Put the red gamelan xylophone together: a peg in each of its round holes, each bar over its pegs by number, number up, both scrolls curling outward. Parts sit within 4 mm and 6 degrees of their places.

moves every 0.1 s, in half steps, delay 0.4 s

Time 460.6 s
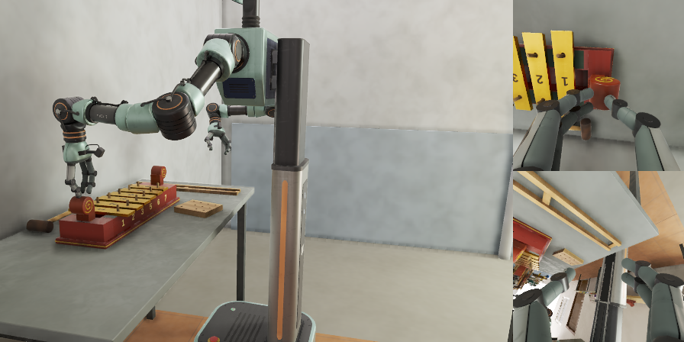C511 R456566719517573434585523547066t500458645i512541646m488541646e523513741 L372570531503600509478509403016t500518648i512485646m488485646e447512502

L502478499
L502486499
hold
hold
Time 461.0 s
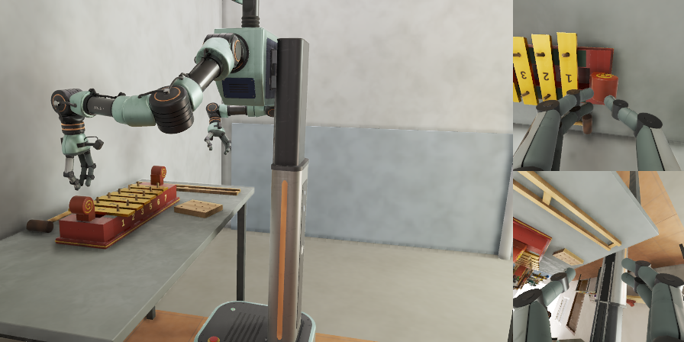C511 R456566719517573434585523547066t500458645i512541646m488541646e523513741 L373564531502600509478509403014t500516646i512485646m488485646e446507499

L502486501t500504500i500495500m500495500
L502470501t500513500i500487500m500487500
L502462501t500516500i500484500m500484500
L502462499
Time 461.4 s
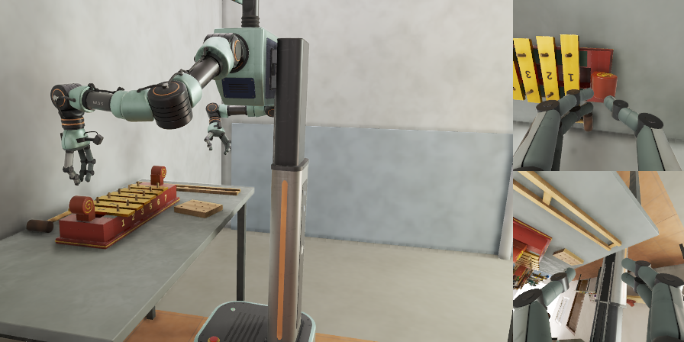C511 R456566719517573434585523547066t500458645i512541646m488541646e523513741 L373561531503600509478510403014t500516645i512485646m488485646e446506499

L502460499
L502460499
L502464499
L502470501
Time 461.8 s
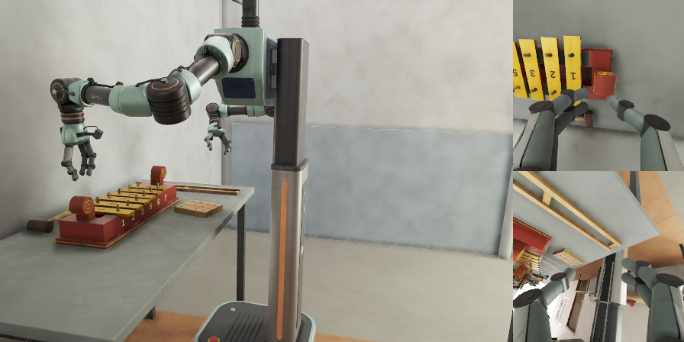C511 R456566719517573434585523547066t500458645i512541646m488541646e523513741 L373556531502600509478510403040t500530646i512472646m488472647e445501496

L502482501
L502492501
hold
L502498499
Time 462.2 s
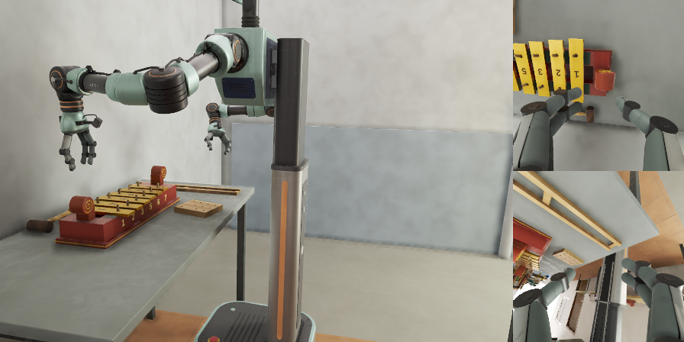C511 R456566719517573434585523547066t500458645i512541646m488541646e523513741 L373548530502600509478509403048t500533645i512468646m488468647e444495494

hold
hold
hold
hold
